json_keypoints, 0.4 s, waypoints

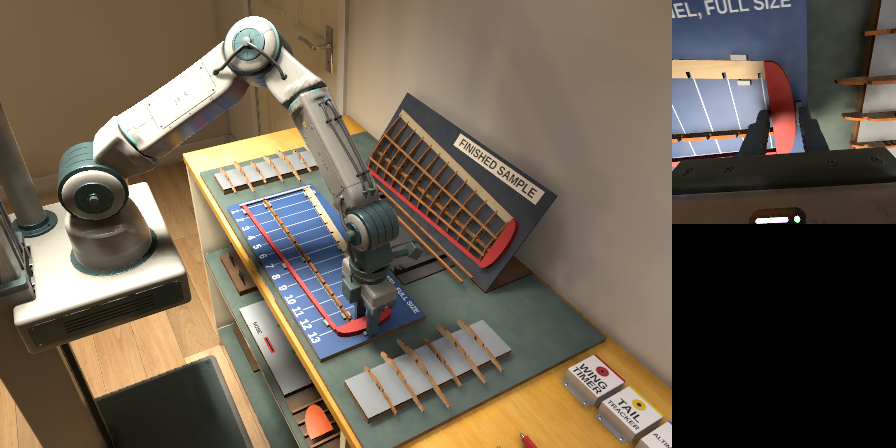R 438 -358 43, 1 0 -100, 1 -100 0, 33. Base. Camera 66 -926 801, 37 69 -62, 89 -46 2
{"arm": {"points": [437.2, -357.6, 163.0, 437.8, -331.8, 42.9, 438.3, -384.6, 43.2]}, "base": [0.0, 0.0, 0.000]}

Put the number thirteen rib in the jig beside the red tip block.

{"arm": {"points": [435.6, -362.2, 190.8, 434.7, -336.3, 70.7, 438.3, -389.0, 70.9]}}
